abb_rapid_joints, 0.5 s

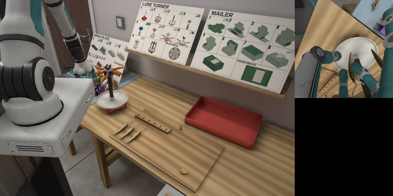R joints -97 31 118 -17 28 77, 36 481 1009, 13 9 -99, 82 56 15, 29, tips 0 -22 145, 100 -33 139, 14 18 146, -14 18 146, -99 -33 139. Torso joints 835. Base. Camera 420 -452 1561, -6 83 -56, 100 7 -1
MoveAbsJ [-96.9,31.2,117.6,-17.0,28.0,77.4], vmax, fine, tool0;
g_MoveTo 29.0;
Set_thumb [0.0,-21.5,145.4];
Set_index [99.5,-32.6,139.2];
Set_middle [13.8,17.8,145.6];
Set_ring [-14.5,18.4,146.0];
Set_little [-99.5,-32.6,139.4];
Set_torso [835.4];
Set_base [0.0,0.0,0.0];

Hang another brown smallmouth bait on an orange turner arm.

MoveAbsJ [-96.7,31.6,117.2,-17.0,27.9,77.2], vmax, fine, tool0;
g_MoveTo 52.1;
Set_thumb [0.0,-33.7,146.8];
Set_index [112.1,-36.7,129.6];
Set_middle [19.9,27.2,146.2];
Set_ring [-19.6,27.3,146.7];
Set_little [-112.9,-36.5,129.3];
Set_base [0.0,0.1,0.0];
